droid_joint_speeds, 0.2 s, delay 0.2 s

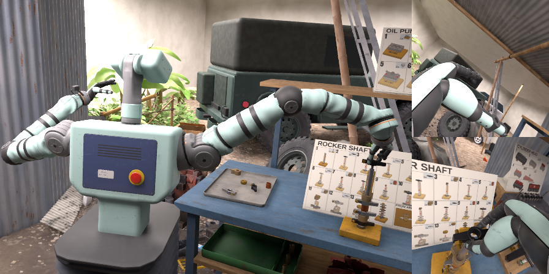R joints 21 134 -89 60 -139 -59 -16, 204 -802 279, 32 20 -93, 52 -86 -1, 12, tips 13 21 104, 13 53 105, 6 38 53. L joints 24 65 12 119 108 -19 63, 482 253 430, 22 -97 15, -89 -26 -37, 81, tips 13 10 103, 18 -89 104, 3 -89 105. Torso joints 240. Base. Camera -983 -384 633, 96 13 -26, 15 -99 5

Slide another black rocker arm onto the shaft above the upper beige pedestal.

[0.04, -0.08, -0.06, 0.15, 0.05, 0.22, -0.24, 1.00, 0.000, 0.000, 0.000, 0.000, 0.000, 0.000, 0.000, 0.000, 0.000, 0.00, 0.00, 0.00, 0.00, 0.00, 0.00, 0.00, 0.00, 0.000, 0.000, 0.000, 0.000, 0.000, 0.000, 0.000, 0.000, 0.000, 0.000, 0.000, 0.000, 0.00]
